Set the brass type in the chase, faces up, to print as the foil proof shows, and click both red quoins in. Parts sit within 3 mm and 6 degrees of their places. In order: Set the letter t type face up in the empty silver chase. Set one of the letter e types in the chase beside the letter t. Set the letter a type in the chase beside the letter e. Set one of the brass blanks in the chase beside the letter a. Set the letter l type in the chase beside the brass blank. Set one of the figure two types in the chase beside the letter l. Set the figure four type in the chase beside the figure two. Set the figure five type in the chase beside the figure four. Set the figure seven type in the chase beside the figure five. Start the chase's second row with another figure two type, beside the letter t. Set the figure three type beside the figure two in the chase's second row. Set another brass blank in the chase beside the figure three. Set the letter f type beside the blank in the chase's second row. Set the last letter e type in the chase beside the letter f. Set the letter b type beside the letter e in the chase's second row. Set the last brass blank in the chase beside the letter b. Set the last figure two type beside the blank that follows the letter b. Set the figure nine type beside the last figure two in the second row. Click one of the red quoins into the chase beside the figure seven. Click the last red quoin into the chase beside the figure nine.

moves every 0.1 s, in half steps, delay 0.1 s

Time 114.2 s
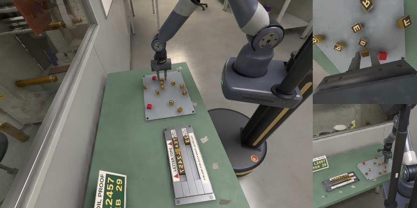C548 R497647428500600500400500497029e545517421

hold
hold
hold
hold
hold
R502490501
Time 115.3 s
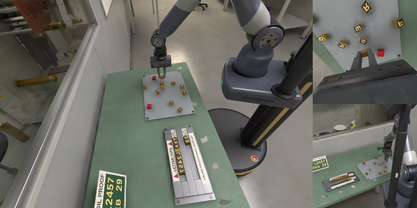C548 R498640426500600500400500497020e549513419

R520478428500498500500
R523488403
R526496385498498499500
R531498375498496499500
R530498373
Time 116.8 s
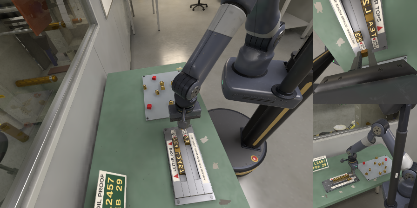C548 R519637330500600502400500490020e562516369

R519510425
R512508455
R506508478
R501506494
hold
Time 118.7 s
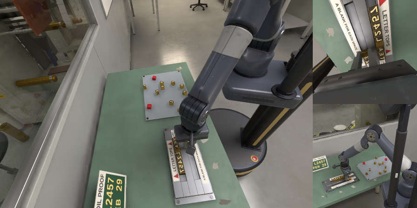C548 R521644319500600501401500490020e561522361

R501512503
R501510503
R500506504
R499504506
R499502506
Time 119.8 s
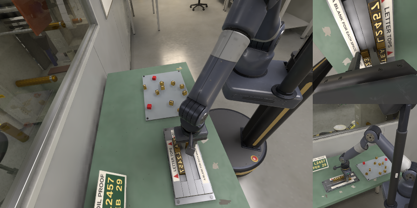C548 R521647320500600501401500489030e560524360

R502492501
R502486501
R501476503
R499468506500502500500
R491468520500508500500
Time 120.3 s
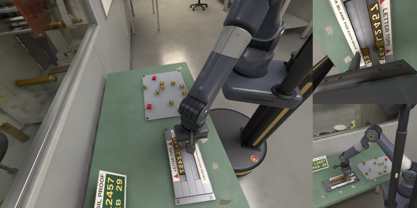C548 R521644320500600501401500489030e561522361

R481474537500516500500
R466482564500526500500
R454490587500534500500
R446496603499540502500
R443498610499542502500
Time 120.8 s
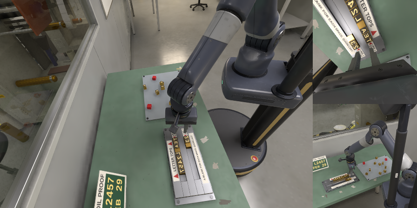C548 R511639339500600500401500515030e557517373

R440498611500544500500
R440500611500544500500
R442500612502544501500
R442500612502542501500
R440498611500542500500
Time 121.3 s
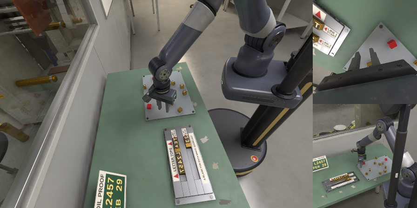C548 R497639366500600500414500550030e550516386

R440498611500544500500
R441498614502544501500
R442500612502544501500
R442500608500544500500
R446502605500540500500
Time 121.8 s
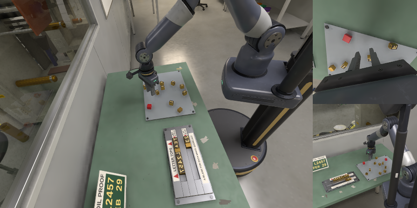C548 R479639399501600500445501583030e540522405

R456506587502534501500
R467508568502526501500
R479508541502516501500
R491506520501508503500
R499504506
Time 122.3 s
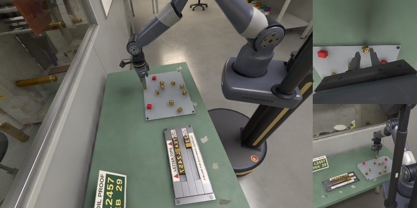C548 R470641415501600500463500593030e536527413

R502502501500500500500
hold
hold
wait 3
R504496500
hold
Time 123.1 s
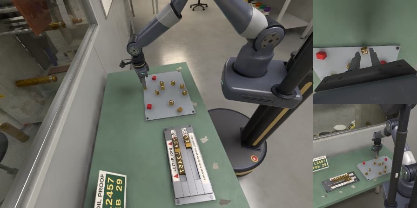C548 R470642415501600501464500593030e535528413

R503498499
hold
hold
R502506501
R502514501
R502518501
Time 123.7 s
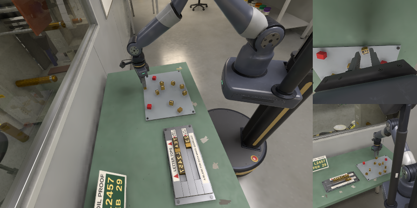C548 R470642415501600501464500593030e535528413

R502518501
R502514501
R502506501
hold
hold
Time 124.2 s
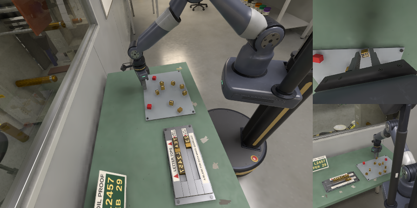C548 R470647415501600501464500593030e533531413

R502498501500500500470
hold
hold
hold
hold
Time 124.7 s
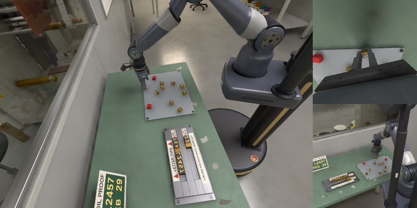C548 R470647415501600501464500593020e533531413

hold
R504492502
R504482502
R503468499
R504460495500498500500
R513460482500492500500
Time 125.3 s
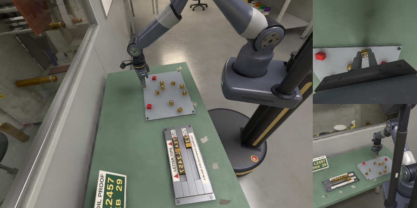C548 R470642414501600501463500593020e535529413

R524464462500486500500
R536476435500476500500
R548488410500466500500
R556496396500460500500
R560498387498458499500
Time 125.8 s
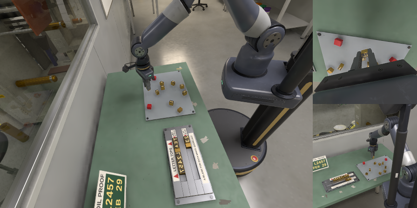C548 R480636395500600501441499581020e543520402

R564498384498456499500
R564498384500456500500
R564498384500456500500
R564498384498456499500
R562498388498456499500
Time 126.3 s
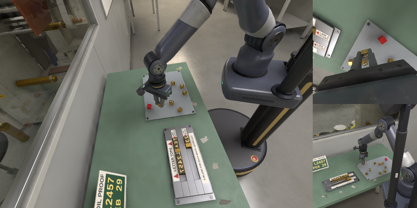C548 R495636366500600501415499553020e549516389

R560498387498458499500
R561498385498458499500
R562498383498456499500
R560500389500458500500
R558502392500460500500
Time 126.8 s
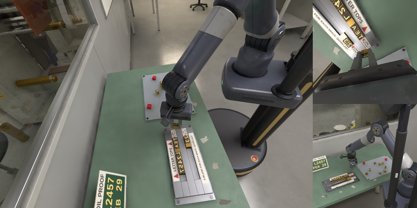C548 R513636331500600501401500511020e560517369

R550506411498466499500
R538510432498474499500
R524510458497484501500
R511508481499492502500
R504506495500496500500
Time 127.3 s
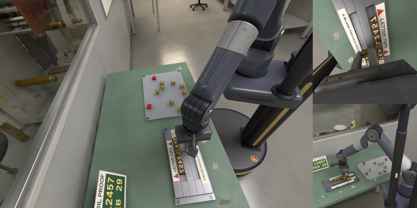C548 R522639314500600501401500489020e564521360

hold
hold
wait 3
R498498504
hold
hold
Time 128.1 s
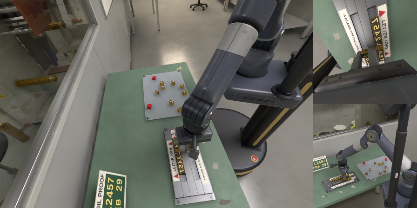C548 R522640314500600501401500489020e563521360

hold
R501506503
R501514503
R501518503
R501518503
R501516503
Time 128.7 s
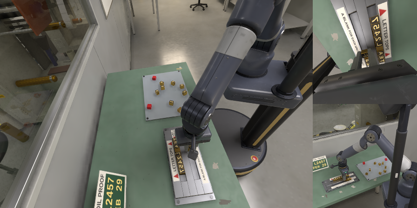C548 R522643315500600501401500489020e562523359

R501512503
R501510503
R500510504
R500508504
R499504506
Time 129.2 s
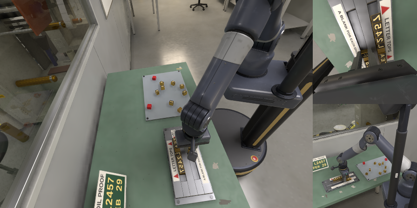C548 R522647315500600501401500489020e561525358

hold
hold
R500500504500500500510
R501500503500500500509
hold
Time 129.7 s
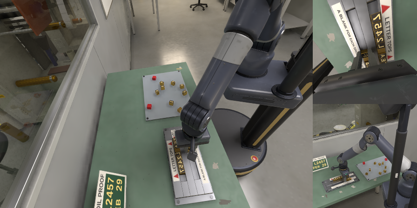C548 R522647316500600500401500489028e561525358

R502496501
R502492501
R502486501
R501478503
R498470508
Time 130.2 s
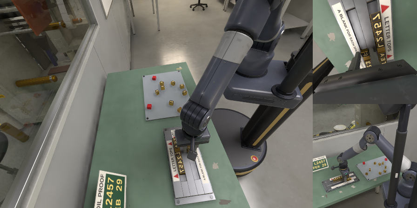C548 R522645316500600501401500489029e561524359

R494470523
R491474544
R483484576500498500500
R474492600
R470496618500496500500
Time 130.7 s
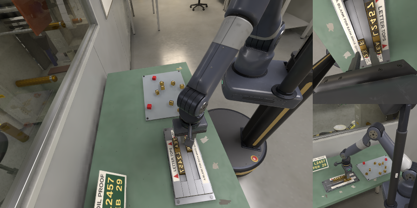C548 R519639325500600500401500488029e562518366

R469498626
R467500630500496500500
R467500630
R467498630502496501500
R469498631
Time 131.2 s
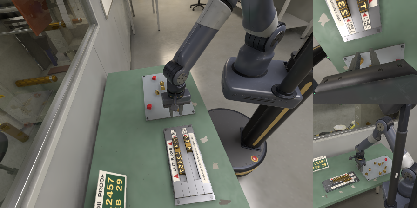C548 R510639362500600500401500485029e555512387

R468500628502496501500
R468500628
R468500628500496500500
R469502625
R475506603502498501500
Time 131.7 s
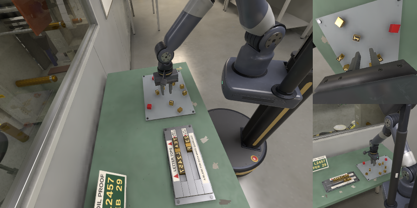C548 R502639394501600499402500482029e551511402

R481508579
R489510548502498501500
R494508523
R497504507
R501502503
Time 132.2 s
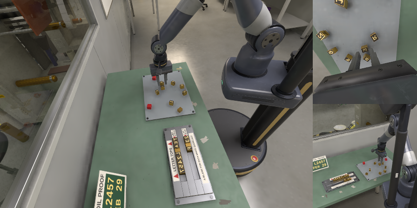C548 R497641412500600500402500480029e548514412

hold
hold
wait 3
R503498499
hold
hold
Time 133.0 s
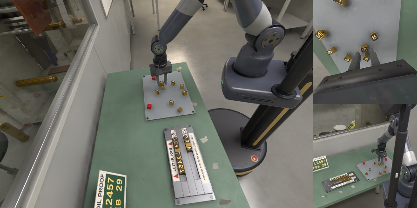C548 R497642412500600500402500480029e548514412

R502500501
hold
R502500501
R502506501
R502514501
R502518501
R500518500
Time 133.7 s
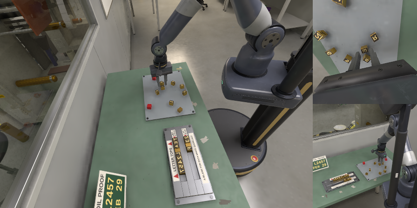C548 R497643412500600500402500480029e546515412

R500514500
R502508501
hold
hold
R502498501500500500471
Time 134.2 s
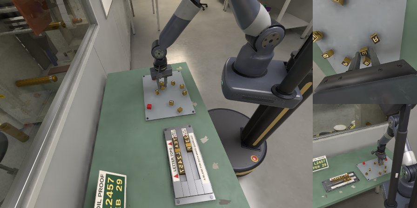C548 R497647412500600500402500480029e544517412

hold
hold
hold
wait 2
R502492501
R502482501
